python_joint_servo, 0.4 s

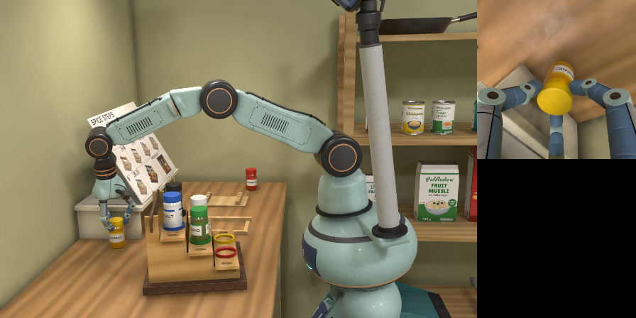R joints 2 49 57 -10 69 -8, 622 -68 930, -6 -16 -99, 99 15 -9, 39, tips 0 -28 146, 23 13 146, -24 13 147. Torso joints 270. Base. Camera 428 1373 1445, -12 -97 -23, -99 13 -3
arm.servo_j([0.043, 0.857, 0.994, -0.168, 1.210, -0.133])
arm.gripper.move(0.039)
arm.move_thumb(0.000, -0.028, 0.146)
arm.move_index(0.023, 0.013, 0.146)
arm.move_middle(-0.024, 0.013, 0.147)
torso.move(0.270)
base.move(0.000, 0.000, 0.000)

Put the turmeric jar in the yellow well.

arm.servo_j([0.045, 0.804, 1.010, -0.161, 1.232, -0.213])
arm.gripper.move(0.024)
arm.move_thumb(0.000, -0.015, 0.142)
arm.move_index(0.007, 0.004, 0.139)
arm.move_middle(-0.007, 0.004, 0.139)
